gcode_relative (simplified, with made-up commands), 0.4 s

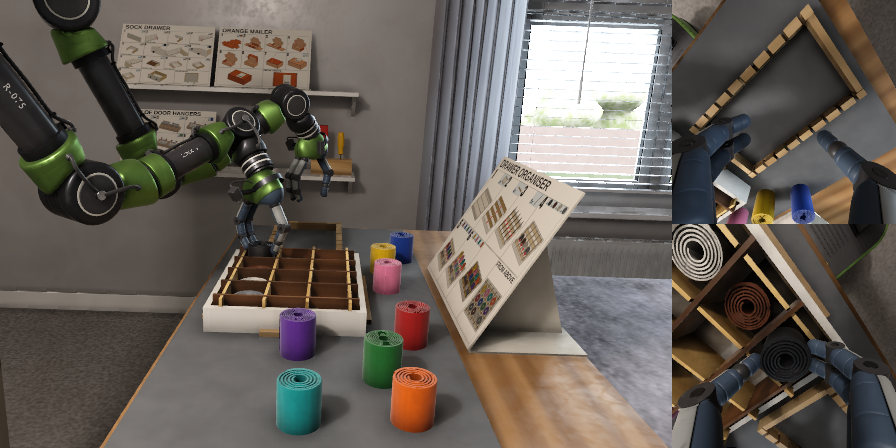R 473 164 83, 0 0 -100, -82 57 0, 48, tips 0 -32 145, 12 33 146, -12 33 146. L 557 455 136, 0 0 -100, 73 68 0, 72, tips 0 45 146, 12 -44 147, -12 -44 147. Base. Camera 607 -985 415, 1 97 -24, 100 0 4

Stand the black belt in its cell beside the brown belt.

T1 G91 G1 X0.0 Y0.0 Z0.0 A0.0 B0.0 C0.0 S58.0
T1 M100 (thumb) 0.0 -12.3 1.2
T1 M100 (index) 0.0 10.8 1.1
T1 M100 (middle) 0.0 10.9 1.1
T2 G91 G1 X0.0 Y0.0 Z0.0 A0.0 B0.0 C0.0 S72.6
